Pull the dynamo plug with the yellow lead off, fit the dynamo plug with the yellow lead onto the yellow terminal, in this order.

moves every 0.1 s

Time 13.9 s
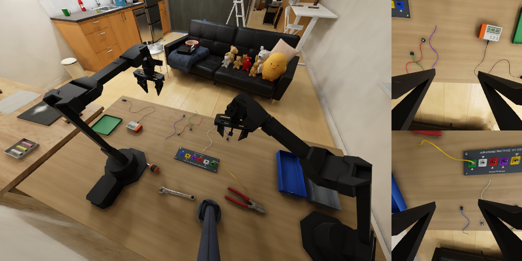C551 R539623338501600498405502533066 L442610402499600498406500534066

R500488500502500502500 L500494500502500499466
R502487499 L505495496502503499500
R506484497 L511497488503508499500
R512480493 L525502476503516498500
R520472489 L539508462504525498500
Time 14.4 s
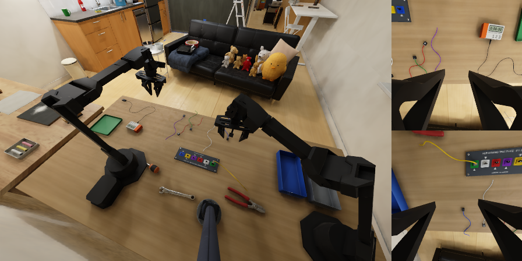C551 R540624336503600497405504532066 L446612399499600499409500542032

R528464485 L549513453504531498500
R535460482 L554517446503535499500
R540459479 L556520445502536499500
R543458477 L557523446501536500500
R545459475 L557525447501535500500
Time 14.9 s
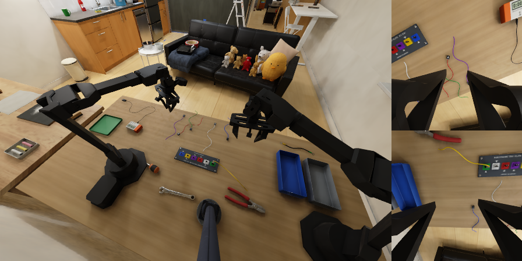C551 R553614329502600498405503532066 L467621379499600500438499578032

R545460475 L555526446501534500500
R542463476 L555526447501534499500
R538467478 L556524448502533498500
R532472481 L557524448502532498500
R525477486 L557526446501531498500
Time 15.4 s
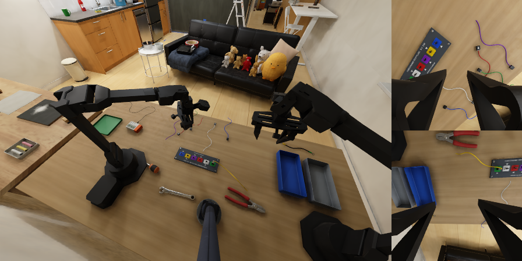C551 R566605320501600498405502532066 L488632358499600501478499597032

R517482491 L559526446501531498500
R511486495 L560526447501531497500
L560527448501531497500
L559527450501531497500
L554527456500527498500
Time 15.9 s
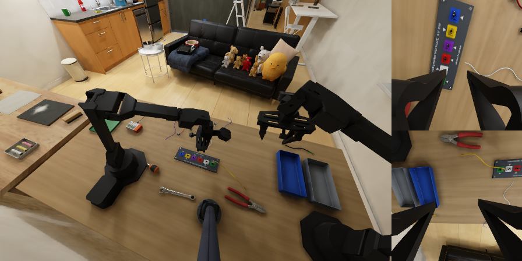C551 R569603319501600498405502532066 L509646337499600501519499598032

L547528464500521498500
L537525476500513497500
L528520486
L520512493
L514504496
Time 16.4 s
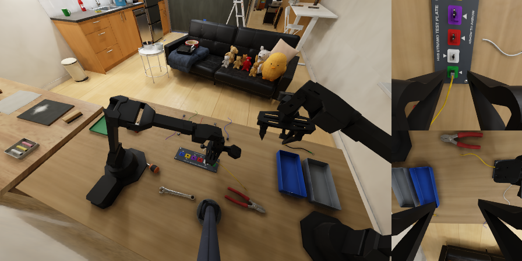C551 R569603319501600498405502532066 L520657330499600501533499594032

L511498497
hold
hold
hold
L507493498
L508498497
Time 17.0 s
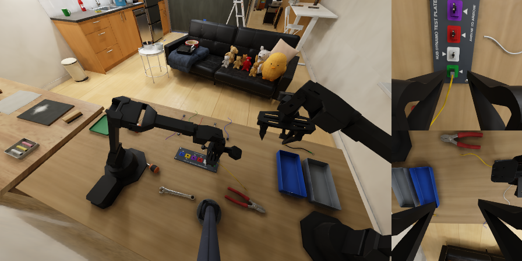C551 R569603319501600498405502532066 L520658329499600501534499594032

L510504496499500498494
L511509494497500498500
L512510493497499497491
L512508494
L511504496499499497500
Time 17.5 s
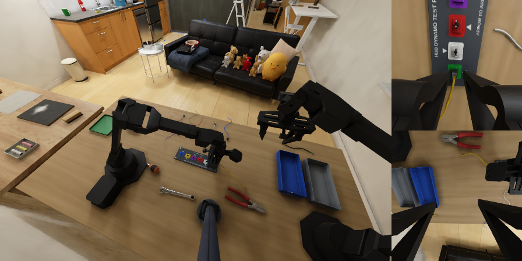C551 R569603319501600498405502532066 L522664328499600499533501594019

L509501496
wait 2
L508493497
L508492498
hold
L508492498500500496480
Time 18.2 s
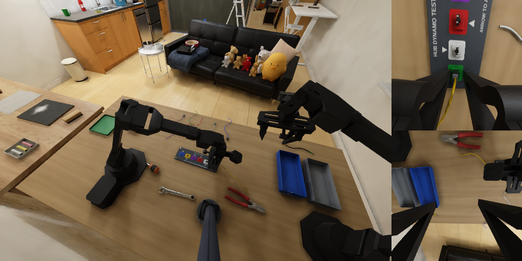C551 R569603319501600498405502532066 L522666327499600499532502595019

hold
hold
L506492500500500497500
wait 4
L509483501500500495500
L511475501500500493500
L512470501500500492500
L513466500500500491500
L514464500
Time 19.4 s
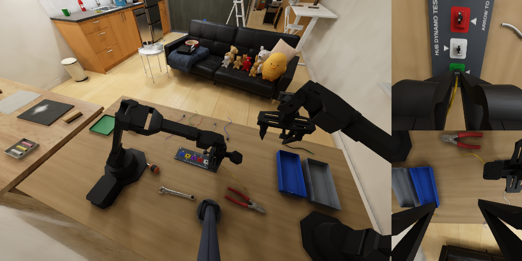C551 R569603319501600498405502532066 L523666327499600498533502594007

L514462500
L514462500
hold
hold
hold
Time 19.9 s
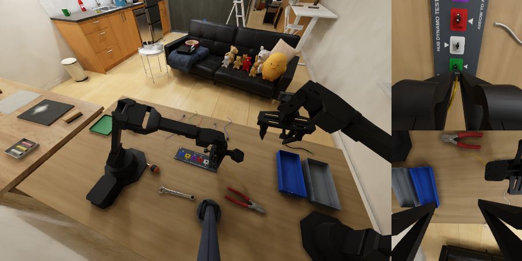C551 R569603319501600498405502532066 L524661327502600498533501594007

hold
L506475501500495495500
L503470502500487496500
L493466504499470497500
L484465506498454498500
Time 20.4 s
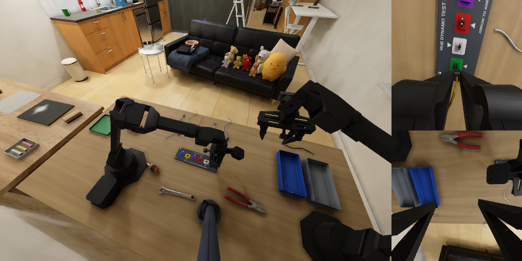C551 R569603319501600498405502532066 L523658327502600498521501598007

L477466509498443499500
L473470512498438500500
L474473512498437500500
L474475511498437500500
L475478510498437499500
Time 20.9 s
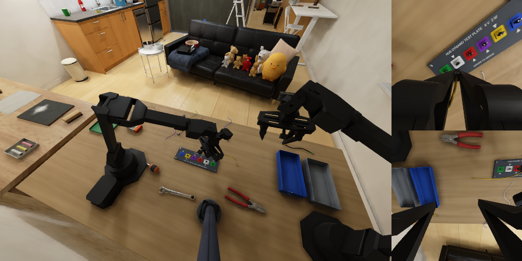C551 R569603319501600498405502532066 L513651330500600497441502580007

L475481510498437499500
L475485511498437499500
L476489512498436499500
L475494512498436499500
L475497511499436499500
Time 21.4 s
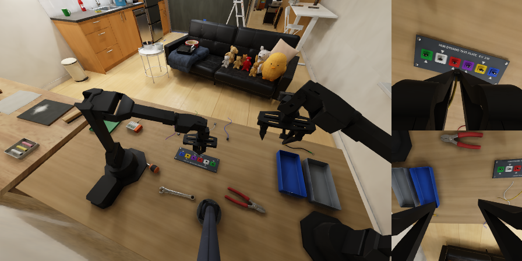C551 R569603319501600498405502532066 L503650334500600496400500504007

L475501511499436499500
L475503511499436499500
L476505511499437499500
L477506511499438499500
L479511510499446500500
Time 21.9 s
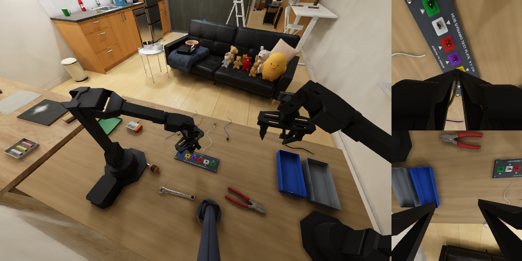C551 R569603319501600498405502532066 L493654338501600495435497424007

L483516508499457500500
L489515506500473500500
L495510504
L499505503
L501503502500498499500
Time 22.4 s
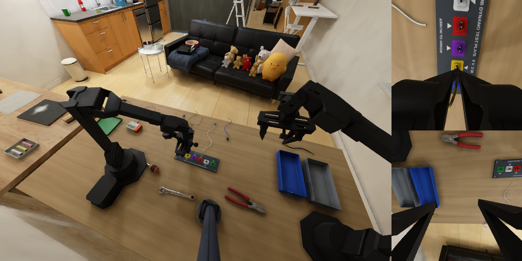C551 R569603319501600498405502532066 L488660339502600495468496405007

hold
L501500502
hold
hold
L500500500
L500502500
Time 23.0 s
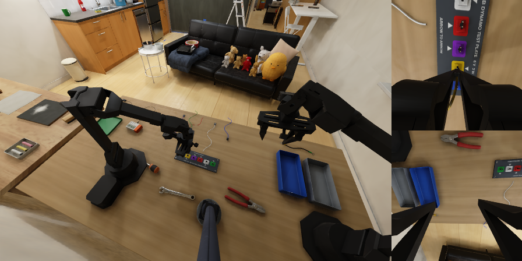C551 R569603319501600498405502532066 L488660340502600495469496405007

L500504500500500500500
L500506500
L500506500
L500505500
L501504500
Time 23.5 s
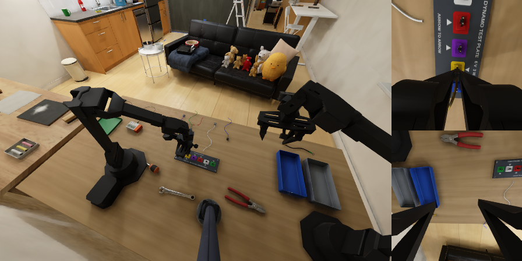C551 R569603319501600498405502532066 L488663340501600495469496405007

L501503500
L501503500
L500502500500500500500
L500502500
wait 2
L500501500
L499499499499499500500
L499500499
L499500498
L499501497499499501500
L498501497
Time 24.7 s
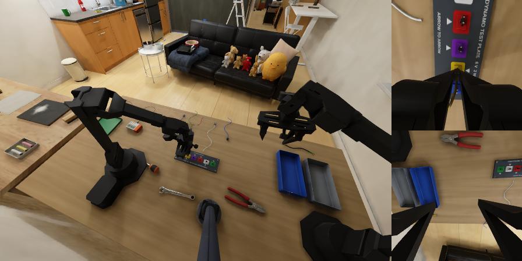C551 R569603319501600498405502532066 L488664340502600495469496405007

L498501496498499501500
hold
L499501498
L499502499500500500500
hold
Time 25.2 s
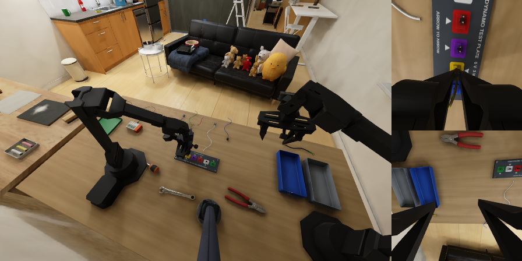C551 R569603319501600498405502532066 L488664339501600494470495405007

L499501499
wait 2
L499503500
L499505501501501501500
L499508501
L499510501501502501500
L499509501
L499508501
hold
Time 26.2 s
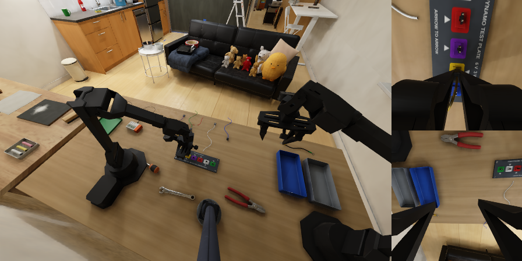C551 R569603319501600498405502532066 L488666339501600495469495405007

hold
hold
L501499501500500499500
L503494502501500498500
L506491502501500497500
L507488503501500496500
R503490499 L508488503
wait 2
L502496502501500499500
L497503502500500501500
L496505501500500502500
L497504501500500501517
L500500502500500500500
L504493503501500497500
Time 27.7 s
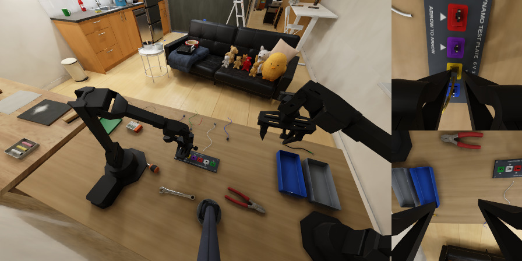C551 R569603319501600498405502533066 L487666338499600494468494405022

L508488506
L511482507502499495500
L512475503
L515467500501500495521
L519458497
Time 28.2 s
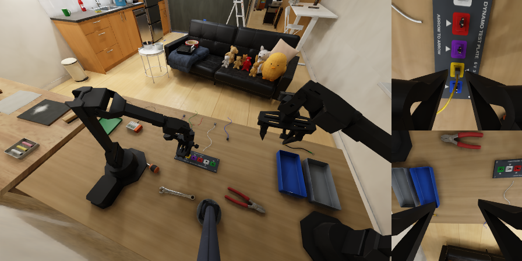C551 R569603319501600498405502533066 L489662339500600495469495405032

L522451494500501495500
L525446492
L524445492500501496500
L520453494
L514463495
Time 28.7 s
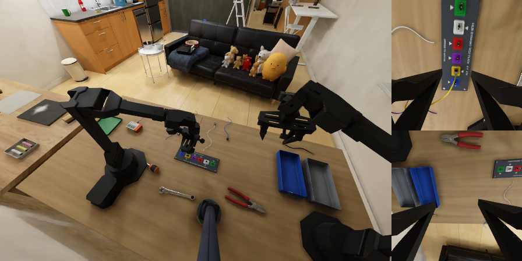C551 R569603319501600498405502533066 L495647337500600494468495405045

L510474497
hold
hold
hold
hold
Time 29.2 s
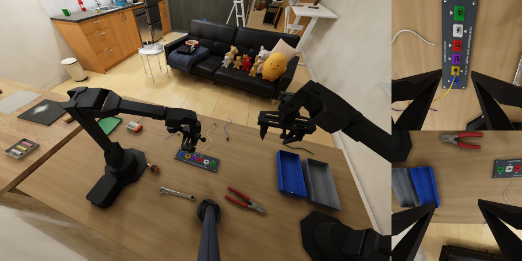C551 R569603319501600498405502533066 L496645336500600494468494406045

hold
hold
hold
hold
hold
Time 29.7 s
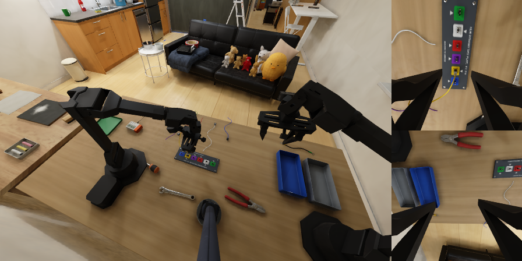C551 R569603319501600498405502533066 L496645336500600494468494406045

done
